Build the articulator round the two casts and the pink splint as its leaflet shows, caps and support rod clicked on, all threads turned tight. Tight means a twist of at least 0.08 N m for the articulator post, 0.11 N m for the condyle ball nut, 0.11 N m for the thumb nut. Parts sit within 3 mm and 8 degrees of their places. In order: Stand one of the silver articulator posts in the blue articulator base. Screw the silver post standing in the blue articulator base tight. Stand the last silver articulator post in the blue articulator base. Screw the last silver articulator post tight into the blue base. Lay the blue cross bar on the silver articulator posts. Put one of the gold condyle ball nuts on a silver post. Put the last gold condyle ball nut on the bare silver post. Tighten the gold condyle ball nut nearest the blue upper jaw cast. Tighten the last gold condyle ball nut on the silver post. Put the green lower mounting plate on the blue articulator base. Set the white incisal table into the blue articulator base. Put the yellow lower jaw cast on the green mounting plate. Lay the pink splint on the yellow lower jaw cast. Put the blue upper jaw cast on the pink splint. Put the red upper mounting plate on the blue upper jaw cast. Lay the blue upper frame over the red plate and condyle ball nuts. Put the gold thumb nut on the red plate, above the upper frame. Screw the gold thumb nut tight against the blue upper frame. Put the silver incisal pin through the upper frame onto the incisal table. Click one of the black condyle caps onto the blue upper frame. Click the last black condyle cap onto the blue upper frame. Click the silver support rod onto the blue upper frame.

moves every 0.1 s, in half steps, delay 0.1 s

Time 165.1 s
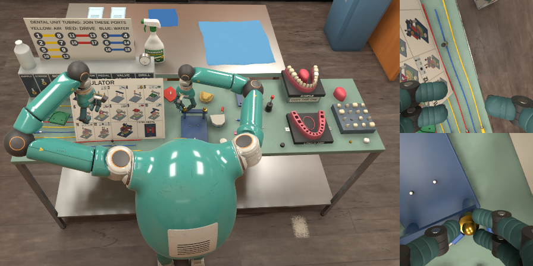C554 R510824521500600500406500535009t500487645i512513646m488513646e582775505 L418773463500600501474501403032t500525629i512476630m488476630e375742407

R499500498500522500500t500513495i500490497m500489496
R499502498500556500500t500508496i500493497m500492497
R499502498500590500500t500508497i500493498
R499504498500606500500t500507497i500494498
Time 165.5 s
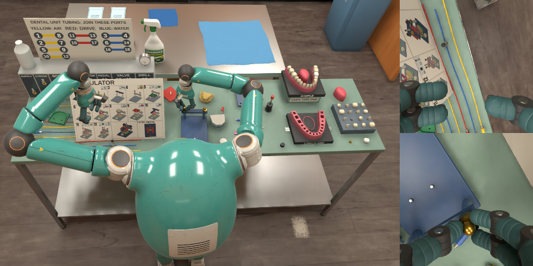C554 R510824521500600501427499569006t500489644i512511646m488512646e582775505 L418773463500600501474501403032t500525629i512476630m488476630e375742407

R499506498500610500500t500508496i500493497m500491497
R499506498500612500500t500510496i500492497
R499506498497612499500t500510495m500490496
R499506498497612499500
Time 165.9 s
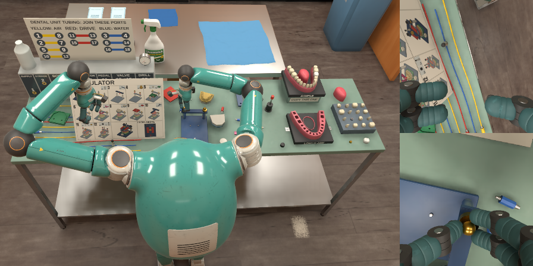C554 R509825521500600501491499600006t500489644i512511646m488512646e582776505 L418773463500600501474501403032t500525629i512476630m488476630e375742407

R499506498500610500500i500491497
R499506498500610500500
R499506498498610501500t500511495
R499506498498610501500m500489496
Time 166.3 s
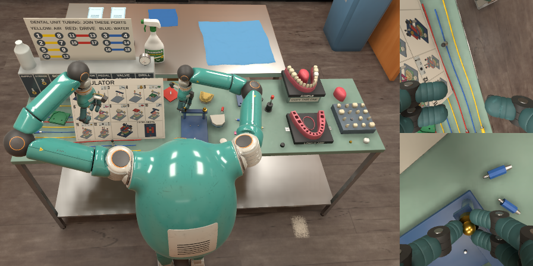C554 R509825521500600501573499568006t500489644i512511646m488512646e581776505 L418773463500600501474501403032t500525629i512476630m488476630e375742407

R500506500498612501500i500490496
R500506500498610501500i500491496m500490496
R500506500498610501500
R500506500498610501500
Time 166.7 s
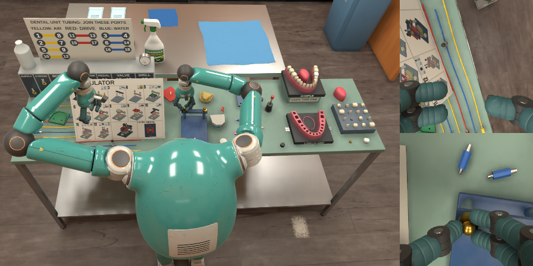C554 R509825521500600501600500493006t500489644i512511646m488512646e581777505 L418773463500600501474501403032t500525629i512476630m488476630e375742407

R500506500498612501500
R500506500500610500500
R500506500500610500500
R500506500501612502500
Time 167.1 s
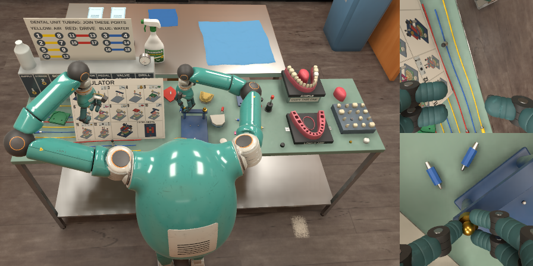C554 R509825522501600500562500422006t500489644i512511645m488512646e580778505 L418773463500600501474501403032t500525629i512476630m488476630e375742407

R500506500501610502500t500513494i500490496m500489496
R502506499501610502500
R502506499500612500500
R502506499500612500500
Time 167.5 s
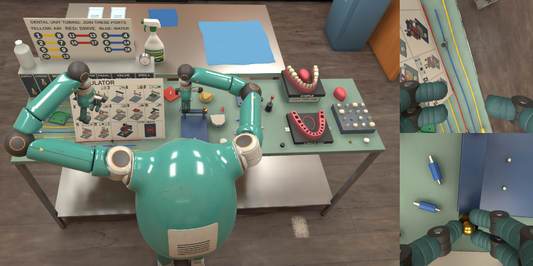C554 R510825522500600501496501400006t500489644i512511645m488511646e581779505 L418773463500600501474501403032t500525629i512476630m488476630e375742407

R502506499500610500500
R502506499500610500500
R502506499500612500500
R501506497500612500500
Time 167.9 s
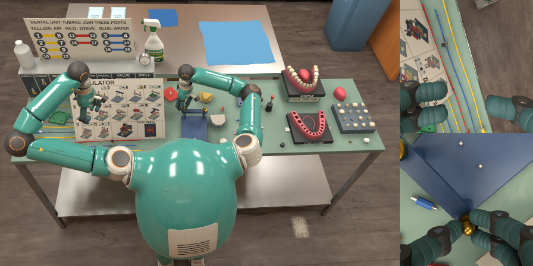C554 R510825521500600500418500443006t500489644i512511645m488512646e581781505 L418773463500600501474501403032t500525629i512476630m488476630e375742407

R501506497502604499500
R501506497502566499500
hold
hold
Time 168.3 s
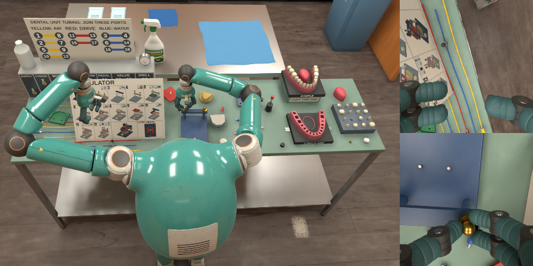C554 R510825521500600501401500490006t500489644i512511645m488512646e581782504 L418773463500600501474501403032t500525629i512476630m488476630e375742407

R500506500499500498500
Rt500512495i500491497m500490496
hold
Rt500509496i500493497m500492497
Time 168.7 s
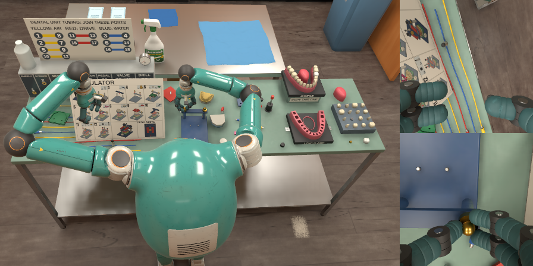C554 R510825521500600501400500490006t500488644i512511646m488512646e581782504 L418773463500600501474501403032t500525629i512476630m488476630e375742407

R500504500t500503499i500498499m500497499
R501502502499496498500t500499500i500501500m500501500
R501502502499490498500t500498500i500502500m500502500
R500502500500478500500t500497500i500504500m500504500
R498502501500444500500t500496500i500504500m500504500
R499502503500408500500t500497500m500504500
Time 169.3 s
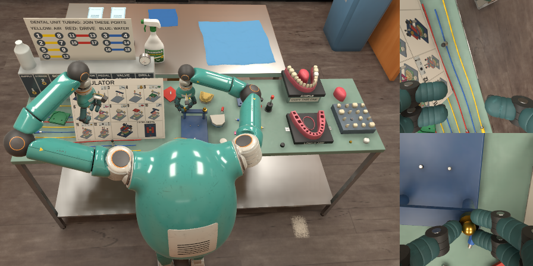C554 R510825521500600500405500470012t500485645i512514646m488515646e581781504 L418773463500600501474501403032t500525629i512476630m488476630e375742407

R499500503500392500500
R499500503500388500500t500498500i500502500m500502500
R498500501500388500500t500498501i500502501m500502501
R498500501500388500500t500498501
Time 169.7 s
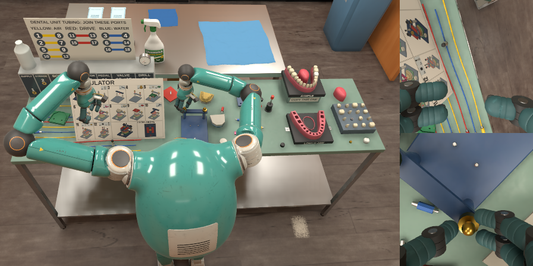C554 R510825522500600500448500415017t500483645i512516646m488517646e581780505 L418773463500600501474501403032t500525629i512476630m488476630e375742407

R498500501500390500500t500498501
R498500501500390500500i500501500
R497500499500390500500
R497500499500388500500
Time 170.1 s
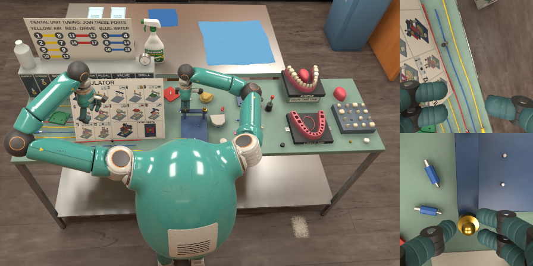C554 R509825522500600500526500403020t500481646i512518646m488518647e581778505 L418773463500600501474501403032t500525629i512476630m488476630e375742407

R497500499500388500500
R499500498500390500500
R499500498500390500500
R499502498500390500500
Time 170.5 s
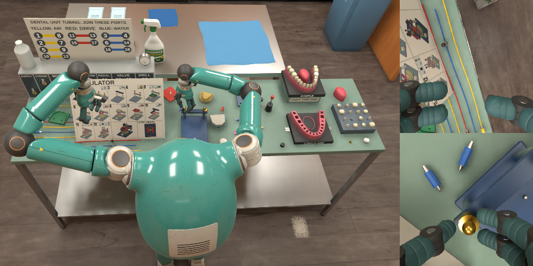C554 R509825521500600500589500454020t500481646i512518646m488518647e581777505 L418773463500600501474501403032t500525629i512476630m488476630e375742407

R501502497500390500500
R501500497500388500500
R501498497500388500500
R501500497500388500500
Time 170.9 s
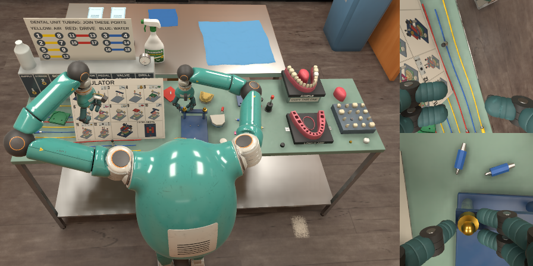C554 R509825521500600500594500534020t500481646i512518646m488518647e581777505 L418773463500600501474501403032t500525629i512476630m488476630e375742407

R502500499500390500500
R502500499500388500500
R502500499500388500500
R502502499500390500500
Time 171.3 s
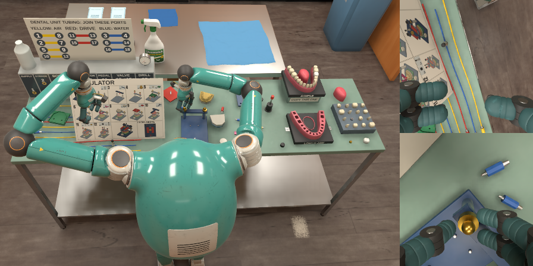C554 R509825521500600501539499592020t500481646i512518646m488518647e581776505 L418773463500600501474501403032t500525629i512476630m488476630e375742407

R502502499500390500500
R503500501499390498500
R503500501499388498500
R501500502500388500500
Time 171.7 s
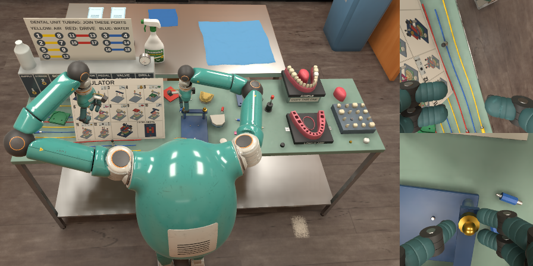C554 R510825521500600500460500591020t500481646i512518646m488518647e582775505 L418773463500600501474501403032t500525629i512476630m488476630e375742407

R501500502500390500500
R501500502500396500500
R501500502500436500500
R500500500500476500500
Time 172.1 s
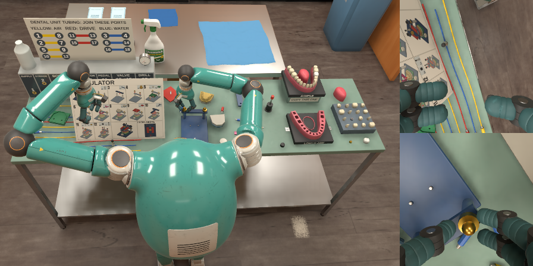C554 R510825521500600501407500538020t500481646i512518646m488518647e582775505 L418773463500600501474501403032t500525629i512476630m488476630e375742407

R500500500
hold
Rt500504500i500496500m500496500
Rt500505500m500495500
R500500500500502500500t500505500i500496500m500495500
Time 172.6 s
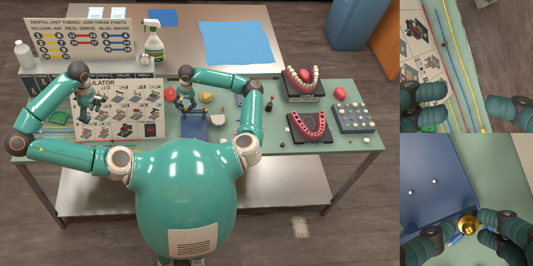C554 R510825521500600501406500534017t500483646i512517646m488517647e582775505 L418773463500600501474501403032t500525629i512476630m488476630e375742407

Rt500504500i500496500m500496500
R500500500500504500500t500504498i500497499m500497499
R500500500500510500500t500505498i500497499m500497499
R500500500500522500500t500506498i500496499m500495499
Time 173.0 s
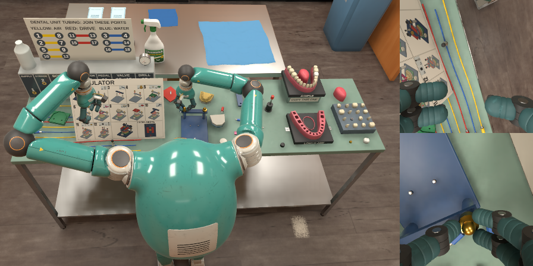C554 R510825521500600501407500536009t500487645i512513646m488513646e582775505 L418773463500600501474501403032t500525629i512476630m488476630e375742407

R499502498500556500500m500496499
R499502498500590500500
R499504498500608500500t500506498i500496499m500496499
R499506498500610500500t500507497i500495498m500495498
